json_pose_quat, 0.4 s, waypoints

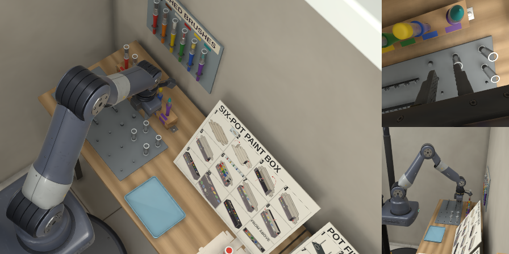R 512 115 101, 0 1 -100, -3 -100 -1, 30. Base. Camera 8 -443 1509, 37 27 -89, 74 -66 11
{"arm": {"position": [0.512, 0.115, 0.101], "rotation": [0.006, -1.000, 0.014, 0.000], "gripper": 0.030}, "base": [0.000, 0.000, 0.000]}

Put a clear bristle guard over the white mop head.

{"arm": {"position": [0.505, 0.092, 0.092], "rotation": [0.003, -1.000, 0.014, 0.000]}}
